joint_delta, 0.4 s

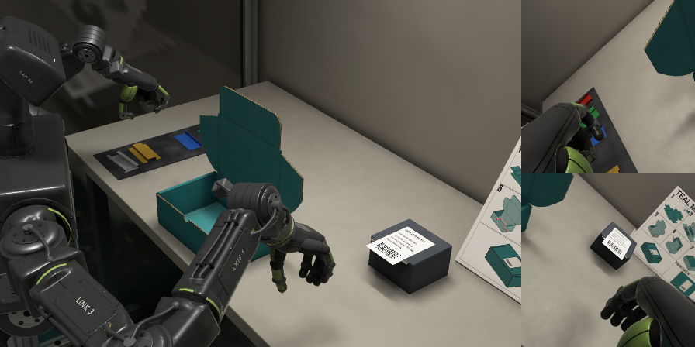R joints 96 70 -77 119 86 -72 27, 444 -243 153, -1 0 -100, 90 43 -1, 37, tips 15 21 124, 21 73 125, 4 73 125, -13 73 122, -27 75 109. L joints 142 111 -100 140 82 -102 41, 279 410 164, 1 0 -100, -96 -27 -1, 31, tips 16 -15 107, 16 -79 108, 6 -44 74, -10 -40 66, -22 -39 60. Torso joints 293. Base. Camera 121 -1222 960, 22 83 -50, 97 -26 1

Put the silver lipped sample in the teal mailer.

R500500500500500499500499t500499500i500500500m501500500r500500500l500500500 L420673521500415555370500t501500500i500500500m500500500r500500500l500500500 B500500500
